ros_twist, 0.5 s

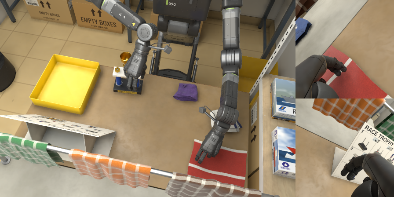R 532 -106 258, 0 0 -100, 96 -29 0, 57, tips 15 11 125, 24 83 125, 6 83 125, -10 40 66, -21 39 60. L 684 235 32, 2 -1 -100, -94 35 -2, 88, tips 15 5 125, 24 -98 125, 6 -98 126, -10 -40 66, -21 -39 60. Base. Camera 1178 70 1173, -53 -11 -84, -22 98 1

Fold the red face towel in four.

right_twist: {linear: {x: 0.000, y: 0.000, z: 0.000}, angular: {x: 0.00, y: 0.00, z: 0.00}}
right_gripper: {position: 0.057}
right_thumb: {thumb_x: 0.000, thumb_y: 0.000, thumb_z: 0.000}
right_index: {index_x: 0.000, index_y: 0.000, index_z: 0.000}
right_middle: {middle_x: 0.000, middle_y: 0.000, middle_z: 0.000}
right_ring: {ring_x: 0.000, ring_y: 0.000, ring_z: 0.000}
right_little: {little_x: 0.000, little_y: 0.000, little_z: 0.000}
left_twist: {linear: {x: 0.000, y: 0.001, z: -0.027}, angular: {x: 0.00, y: 0.00, z: 0.00}}
left_gripper: {position: 0.088}
left_thumb: {thumb_x: 0.000, thumb_y: 0.000, thumb_z: 0.000}
left_index: {index_x: 0.000, index_y: 0.000, index_z: 0.000}
left_middle: {middle_x: 0.000, middle_y: 0.000, middle_z: 0.000}
left_ring: {ring_x: 0.000, ring_y: 0.000, ring_z: 0.000}
left_little: {little_x: 0.000, little_y: 0.000, little_z: 0.000}
cmd_vel: {linear: {x: 0.000, y: 0.000}, angular: {z: 0.000}}
